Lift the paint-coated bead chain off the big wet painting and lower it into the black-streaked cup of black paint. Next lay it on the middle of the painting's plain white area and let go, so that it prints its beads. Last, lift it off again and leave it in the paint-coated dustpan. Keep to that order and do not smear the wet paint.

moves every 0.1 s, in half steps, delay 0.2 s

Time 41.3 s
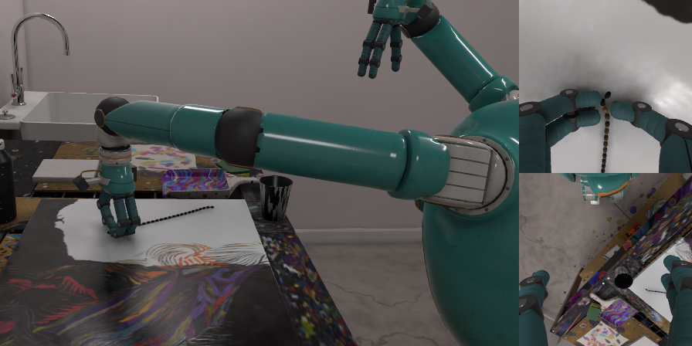C519 R569536534500600500443500418126t500425646i512574647m488574647e600514592 L441620498500600500434500575008t500513630i512488631m488488631e501556454

Lt500496500i500505500m500505500
Lt500496500i500506500m500506500
Lt500496499i500505499m500506499
Lt500495499
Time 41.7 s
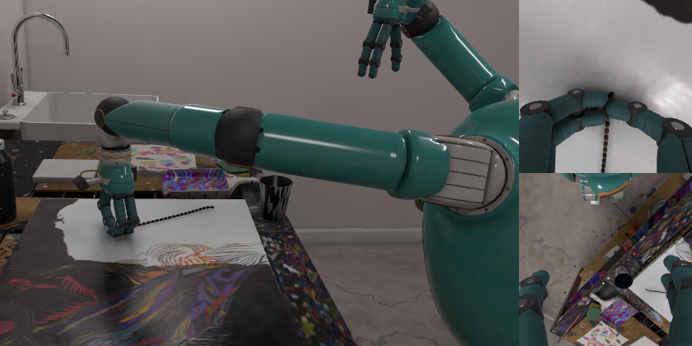C519 R569536534500600500443500418126t500425646i512574647m488574647e600514592 L441620498500600500434500575000t500508630i512495631m488495631e501556454

Lt500498498i500502498m500502498
Lt500496497i500504497m500503497
Lt500495497i500505497m500504497
L502500501
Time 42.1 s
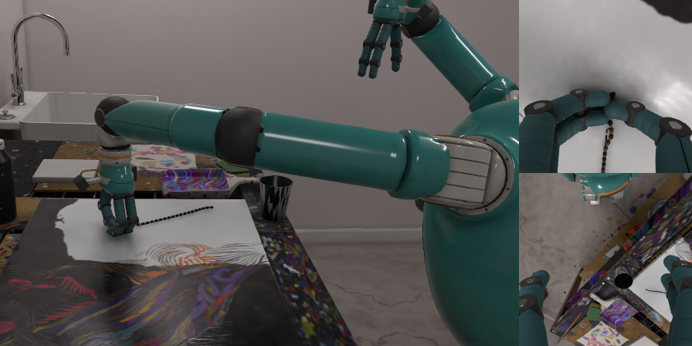C519 R569536534500600500443500418126t500425646i512574647m488574647e600514592 L441620498500600500434500575000t500508631i512496632m488496632e501556454

L504494505
L509488512
L520474523
L530460533
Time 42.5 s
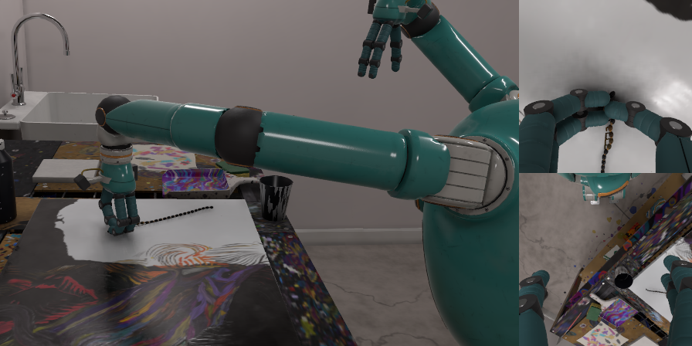C519 R569536534500600500443500418126t500425646i512574647m488574647e600514592 L442619499500600500434500575000t500508631i512496632m488496631e501556454

L538448539
L543444540
L544442541e508464503
L546442542e510460507
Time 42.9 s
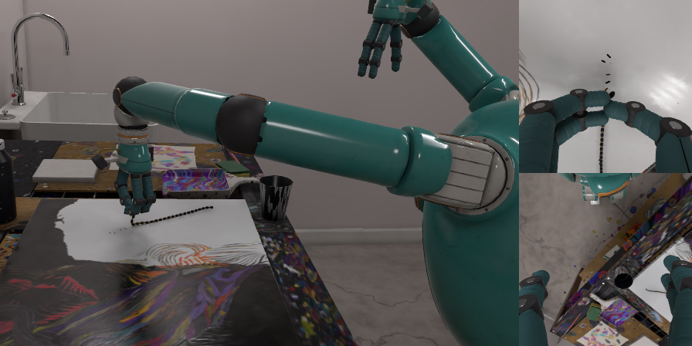C519 R569536534500600500443500418126t500425646i512574647m488574647e600514592 L449610506500600500434500575000t500508631i512496632m488496631e502551454

L547442540e508466509
L546442539
L544442541
L546442542
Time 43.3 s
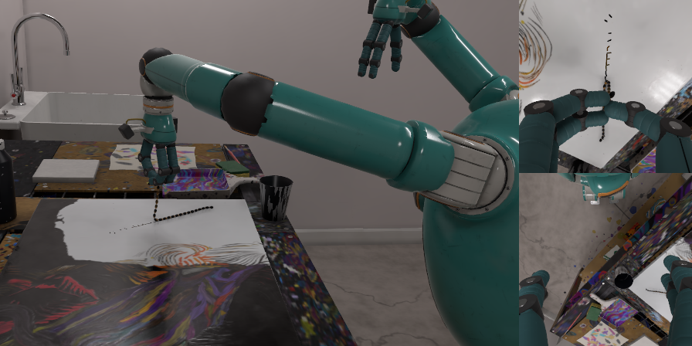C519 R569536534500600500443500418126t500425646i512574647m488574647e600514592 L459597515500600500434500575000t500508631i512496632m488496631e504543455

L546442542
L544442541
L543442540
L540442540
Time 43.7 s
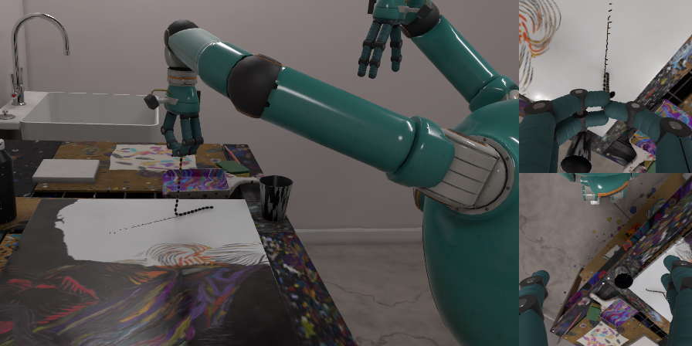C519 R569536534500600500443500418126t500425646i512574647m488574647e601513592 L471583525500600500434500575000t500508631i512496632m488496631e506536461

L537448538
L536452535
L534458528
L532462524502500501500
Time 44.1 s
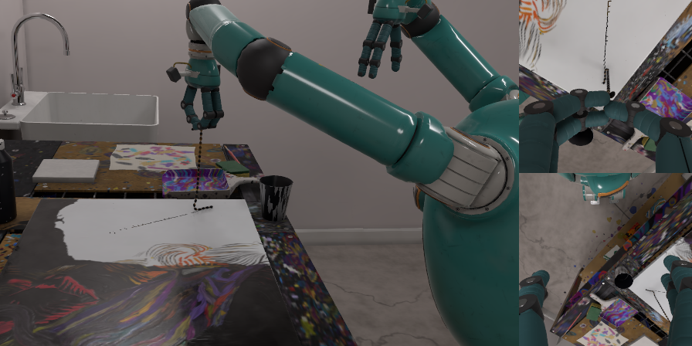C519 R569536534500600500443500418126t500425646i512574647m488574647e601513592 L478572532500600500434501575000t500508631i512496632m488496631e508532466

L529466522
L527468518
L522468514
L517466510502500501500
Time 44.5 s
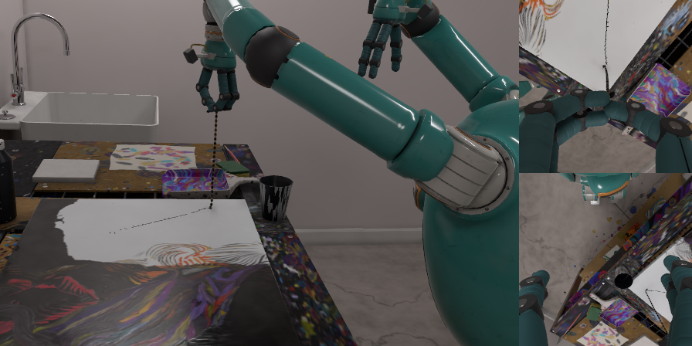C519 R569536534500600500443500418126t500425646i512574647m488574647e601513592 L485564537500600500434500575000t500508631i512496632m488496631e511528470

L514470505503500502500
L512476504502500504500
L508488503
L503496502
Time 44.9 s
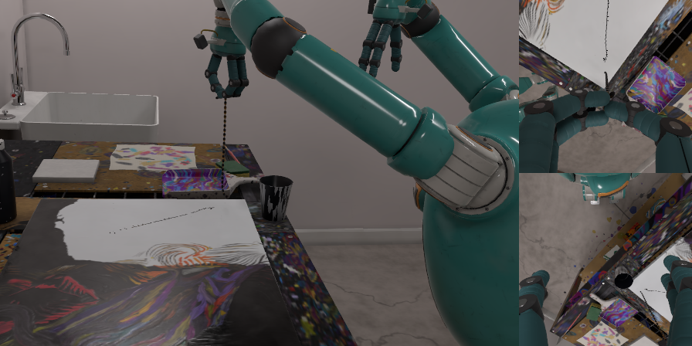C519 R569536534500600500443500418126t500425646i512574647m488574647e601513592 L489557539499600502434498575000t500508631i512496632m488496631e513524472

hold
hold
hold
hold
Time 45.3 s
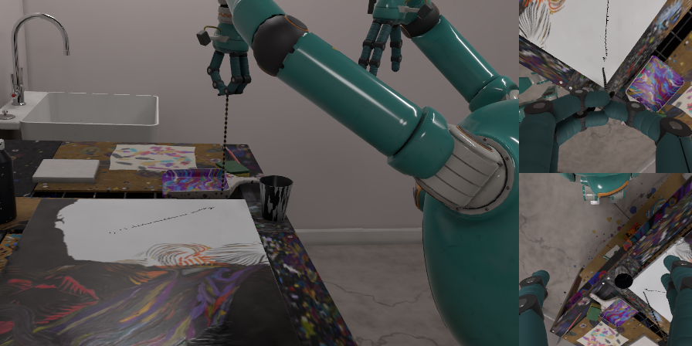C519 R569536534500600500443500418126t500425646i512574647m488574647e601513592 L490556539498600501434497575000t500508631i512496632m488496631e514523473

hold
L499500504508500509500
L498498509517500518500e496490462
L494496515520500520500
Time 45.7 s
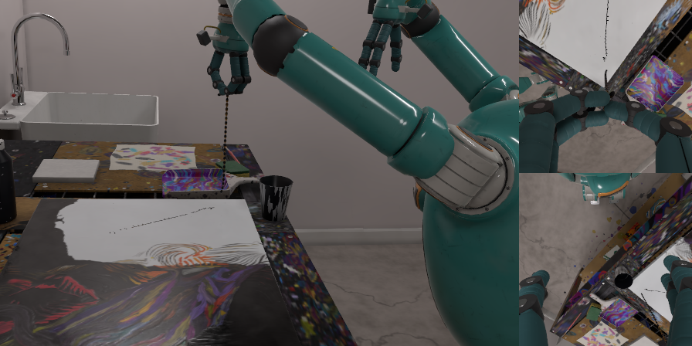C519 R569536534500600500443500418126t500425646i512574647m488574647e601513592 L490556540497600502434496575000t500508631i512496632m488496631e514523473

L490496527520500520500
L486500542520500517500
L480500553521502518500
L474500565521502518500
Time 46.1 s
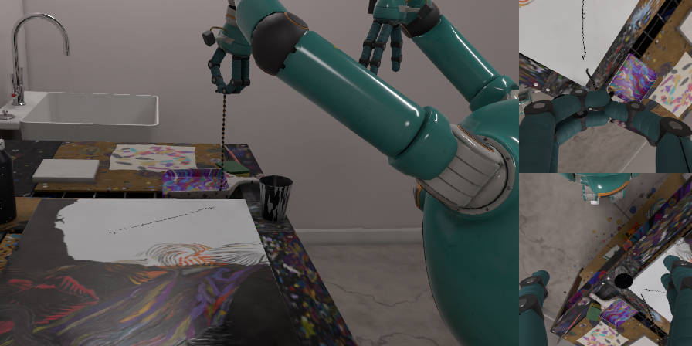C519 R569536534500600500443500418126t500425646i512574647m488574647e601513592 L488555545482597517436475573000t500508631i512496632m488496631e513522466

L470500577522500517500
L467500590519500514500
L463502595514502511500
L465502589514502508500
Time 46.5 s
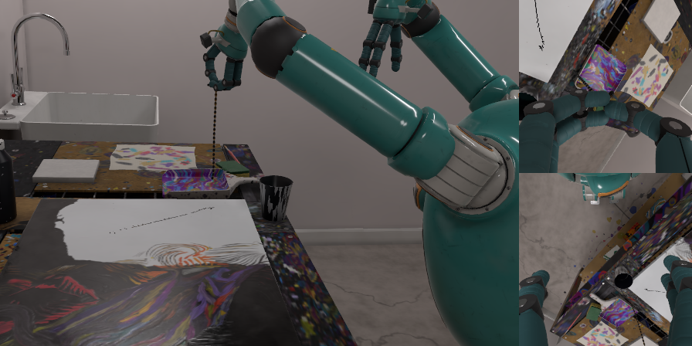C519 R569536534500600500443500418126t500425646i512574647m488574647e601513592 L481555561470590532441456568000t500508631i512496632m488496631e513524471

L467500580514500508500
L472500567513500510500
L479502554514500511500
L485500544513502510500
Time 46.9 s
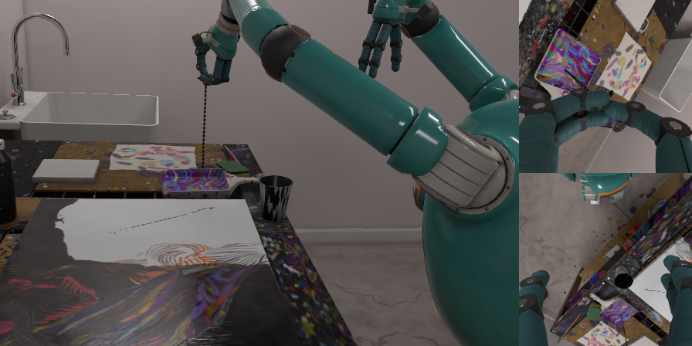C519 R569536534500600500443500418126t500425646i512574647m488574647e601513592 L474555580465584541444446563000t500508631i512496632m488496631e517528487

L487500530511502508500
L494500518508500506500
L497500508505500504500
hold
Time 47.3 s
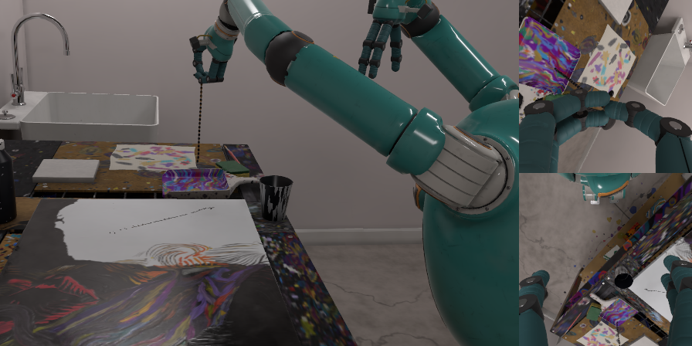C519 R569536534500600500443500418126t500425646i512574647m488574647e601513592 L471555589460578548448437558000t500508631i512496632m488496631e519531494

hold
hold
hold
hold
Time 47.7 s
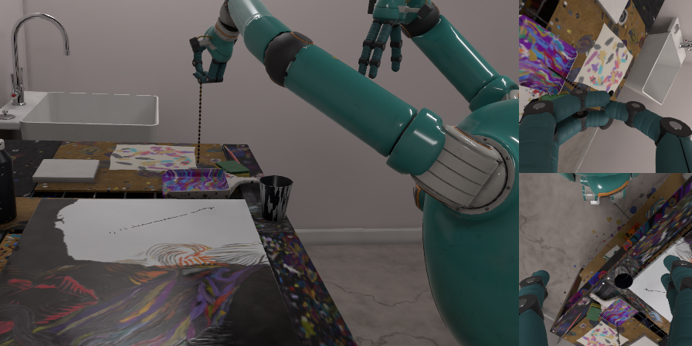C519 R569536534500600500443500418126t500425646i512574647m488574647e601513592 L470555589459577549449436558000t500508631i512496632m488496631e519531493

hold
hold
hold
hold
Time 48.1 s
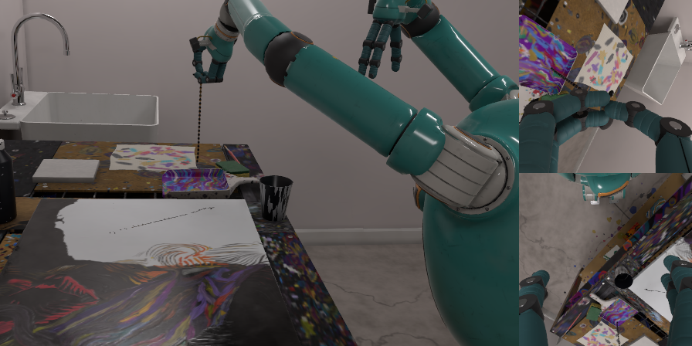C519 R569536534500600500443500418126t500425646i512574647m488574647e601513592 L470555589460577549449436558000t500508631i512496632m488496631e519531493

hold
hold
hold
hold
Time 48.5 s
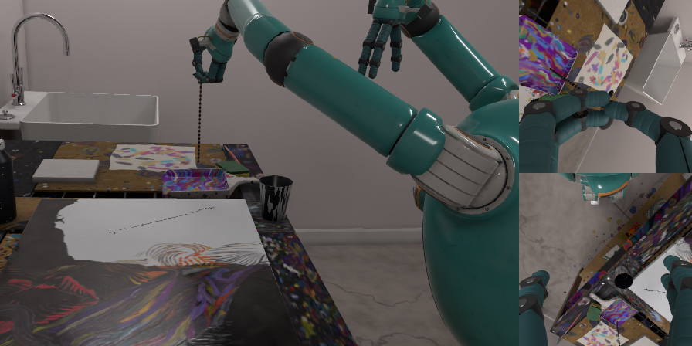C519 R569536534500600500443500418126t500425646i512574647m488574647e601513592 L470555589460577549449436558000t500508631i512496632m488496631e519531493

hold
hold
hold
hold
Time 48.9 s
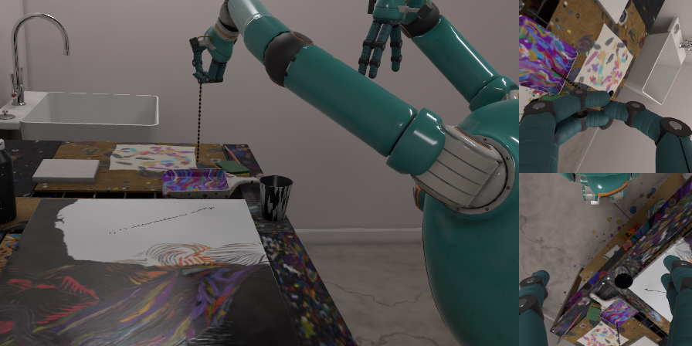C519 R569536534500600500443500418126t500425646i512574647m488574647e601513592 L470555589460577549449436558000t500508631i512496632m488496631e519531493

hold
hold
hold
hold
hold
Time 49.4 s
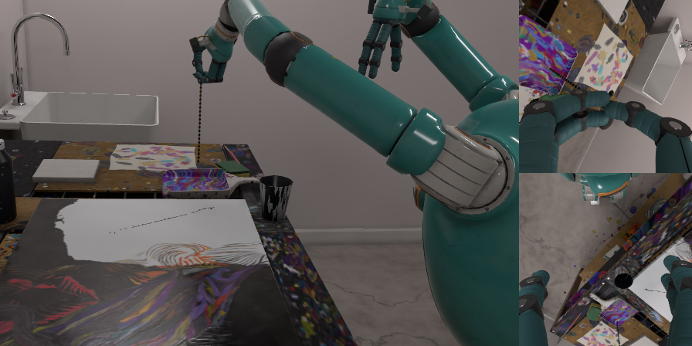C519 R569536534500600500443500418126t500425646i512574647m488574647e601513592 L470555589460577549449436558000t500508631i512496632m488496631e519531493

hold
L500508500506500505500
L500518500511500508500
L500532497
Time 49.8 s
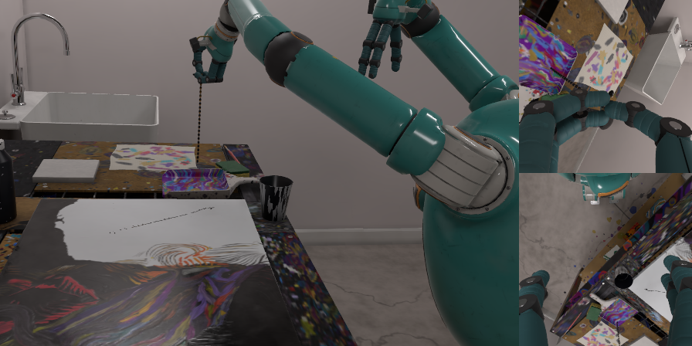C519 R569536534500600500443500418126t500425646i512574647m488574647e601513592 L471555589459576550449436557000t500508631i512496632m488496631e519531493

L500544500498500499500
L502562501494500495500
L502576501493500492500e492524507
L500584500490500490500
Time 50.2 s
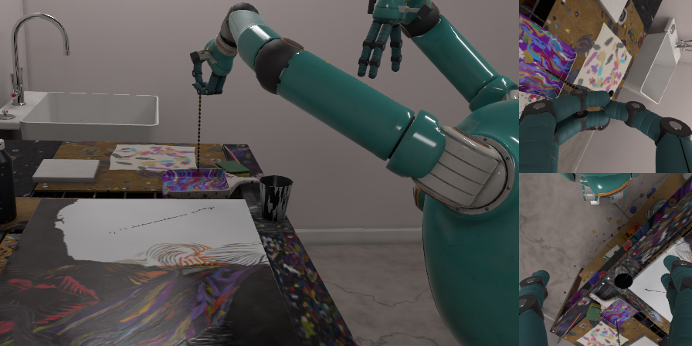C519 R569536534500600500443500418126t500425646i512574647m488574647e601513592 L470563589457574552451433555000t500508631i512496632m488496631e515533488

L500588500487500490500
L500592500487500490500
L500588500487500490500
L500588500489500492500
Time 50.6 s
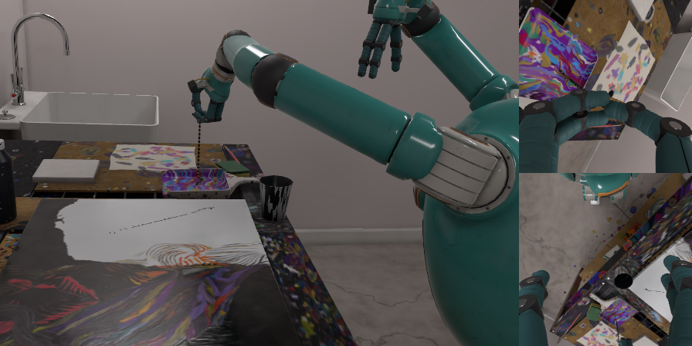C519 R569536534500600500443500418126t500425646i512574647m488574647e601513592 L471582589462581545446441560000t500508631i512496632m488496631e514540491

L500588500490500490500
L500582500492500491500
L500574500492500494500
L500562500
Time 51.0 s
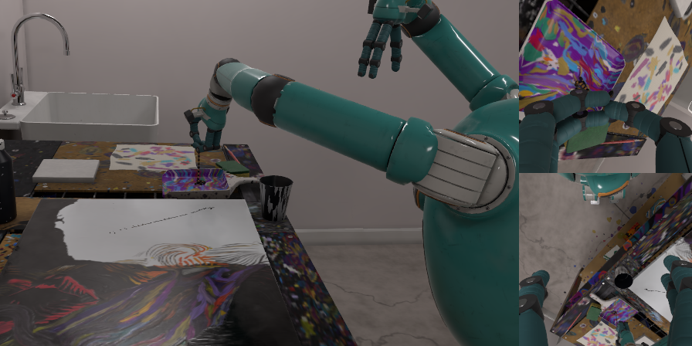C519 R569536534500600500443500418126t500425646i512574647m488574647e601513592 L471602589469587538442451565000t500508631i512496632m488496631e515550496

L500548500
L500530500
L500516500
L500506500
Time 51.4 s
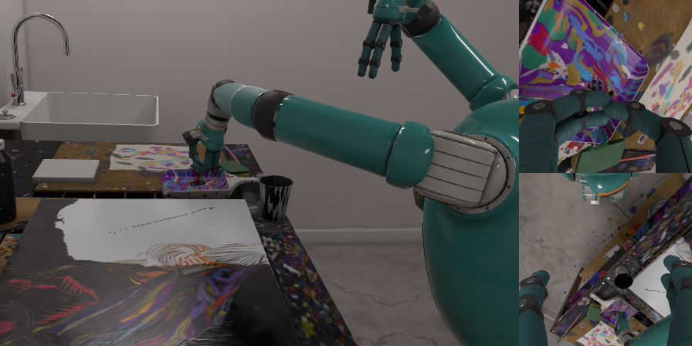C519 R569536534500600500443500418126t500425646i512574647m488574647e601513592 L471615589470589536441454566000t500508631i512496632m488496631e516557499

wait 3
Lt500497497i500504497m500503498
Lt500502498i500497498m500496499
Lt500509499i500489499m500488500
Lt500511500i500485500m500485500
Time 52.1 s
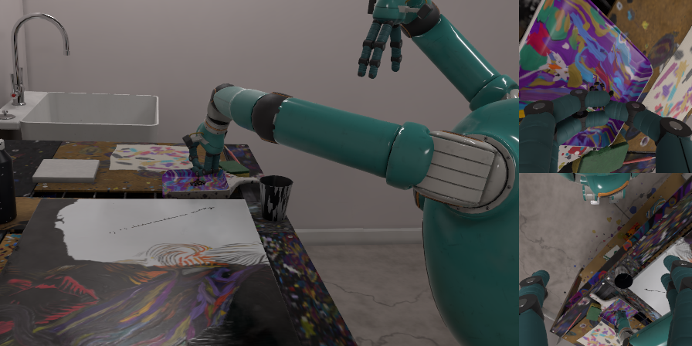C519 R569536534500600500443500418126t500425646i512574647m488574647e601513592 L471616589470588536441453566000t500508630i512496632m488496631e516558499

Lt500510500i500487500
Li500493500
hold
hold
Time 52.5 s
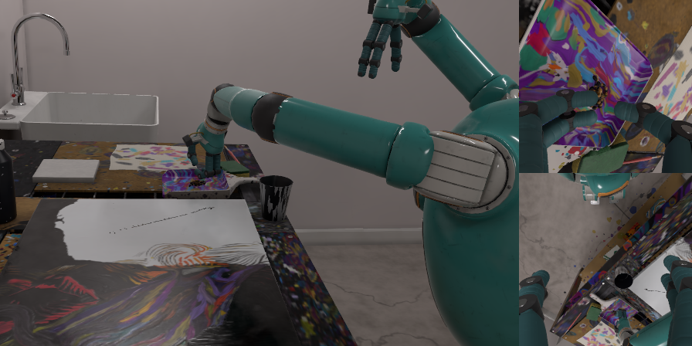C519 R569536534500600500443500418126t500425646i512574647m488574647e601513592 L471616589470588536441453566018t500518630i512483631m488483631e516558499

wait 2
L500494500t500507501i500493500m500493500
L501484498t500514502i500485502m500485502
L506468492t500517508i500477513m500477513
L514448485t500524515i500479514m500480514
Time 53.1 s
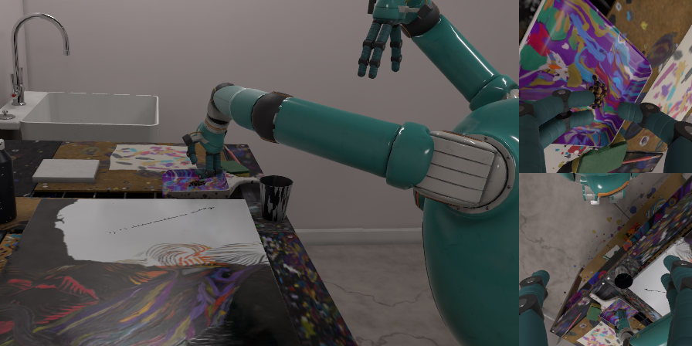C519 R569536534500600500443500418126t500425646i512574647m488574647e601513592 L471615589470588536441453566027t500523630i512479631m488479631e516558499

L520432477t500518514
L526424469i500492505m500492505
L530424463i500496503
L532428461
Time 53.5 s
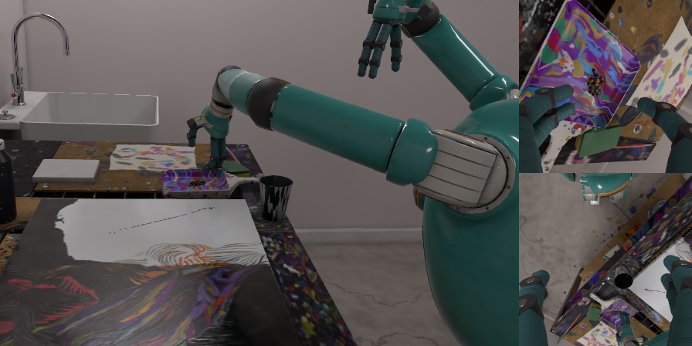C519 R569536534500600500443500418126t500425646i512574647m488574647e601513592 L475600584470588536442453566076t500548645i512455645m488456645e512548491

L529440464i500499501e494454461
L522456474
L515476484
L506490495
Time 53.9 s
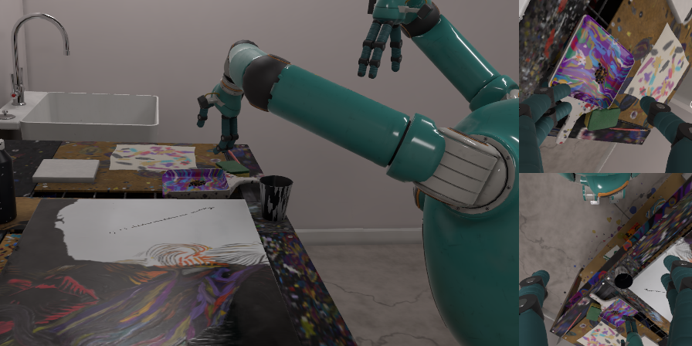C519 R569536534500600500443500418126t500425646i512574647m488574647e601513592 L480588577470588536442453566079t500549646i512453647m488453646e511540483

hold
hold
L500500500
hold
